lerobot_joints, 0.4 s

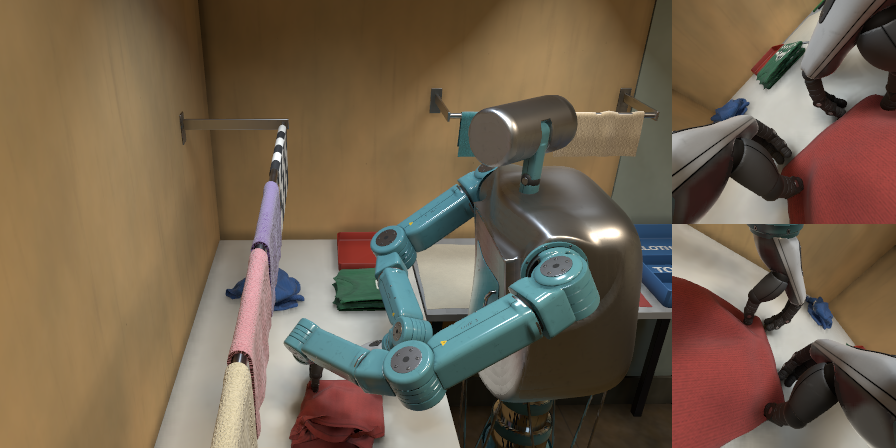R joints 68 -8 -100 86 41 -115 147, 383 31 21, 0 0 -100, 61 -79 0, 37, tips 15 21 124, 21 72 125, 4 73 125. L joints 70 19 -82 67 97 -54 -57, 511 22 22, 1 0 -100, 4 100 0, 31, tips 15 -24 125, 21 -70 125, 4 -70 125. Torso joints 297. Base. Camera 478 1131 986, -1 -89 -45, -100 1 0
{"right_j1.pos": 67.7, "right_j2.pos": -7.8, "right_j3.pos": -100.2, "right_j4.pos": 85.7, "right_j5.pos": 41.3, "right_j6.pos": -114.7, "right_j7.pos": 147.1, "right_grip.pos": 38, "right_thumb_x.pos": 15.1, "right_thumb_y.pos": 21.0, "right_thumb_z.pos": 124.1, "right_index_x.pos": 21.2, "right_index_y.pos": 72.5, "right_index_z.pos": 125.3, "right_middle_x.pos": 3.8, "right_middle_y.pos": 72.6, "right_middle_z.pos": 125.3, "left_j1.pos": 70.1, "left_j2.pos": 18.9, "left_j3.pos": -82.1, "left_j4.pos": 67.1, "left_j5.pos": 96.8, "left_j6.pos": -54.4, "left_j7.pos": -56.5, "left_grip.pos": 33, "left_thumb_x.pos": 15.2, "left_thumb_y.pos": -23.6, "left_thumb_z.pos": 125.0, "left_index_x.pos": 21.1, "left_index_y.pos": -70.0, "left_index_z.pos": 125.4, "left_middle_x.pos": 4.1, "left_middle_y.pos": -69.8, "left_middle_z.pos": 125.1, "t1.pos": 297.1, "forward.pos": 0.0, "left.pos": 0.0, "turn_left.pos": 0.0}

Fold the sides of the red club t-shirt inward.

{"right_j1.pos": 67.3, "right_j2.pos": -8.1, "right_j3.pos": -100.6, "right_j4.pos": 84.7, "right_j5.pos": 40.9, "right_j6.pos": -114.1, "right_j7.pos": 146.9, "right_grip.pos": 35, "right_thumb_x.pos": 15.6, "right_thumb_y.pos": 25.0, "right_thumb_z.pos": 123.4, "right_index_x.pos": 21.2, "right_index_y.pos": 70.0, "right_index_z.pos": 124.8, "right_middle_x.pos": 3.8, "right_middle_y.pos": 70.6, "right_middle_z.pos": 124.8, "left_j1.pos": 69.8, "left_j2.pos": 18.8, "left_j3.pos": -82.0, "left_j4.pos": 66.5, "left_j5.pos": 97.0, "left_j6.pos": -54.3, "left_j7.pos": -57.3, "left_grip.pos": 29, "left_thumb_x.pos": 15.3, "left_thumb_y.pos": -25.6, "left_thumb_z.pos": 124.0, "left_index_x.pos": 21.1, "left_index_y.pos": -68.5, "left_index_z.pos": 125.4, "left_middle_x.pos": 4.1, "left_middle_y.pos": -67.8, "left_middle_z.pos": 125.1, "t1.pos": 297.0, "forward.pos": 0.0, "left.pos": 0.0, "turn_left.pos": 0.0}
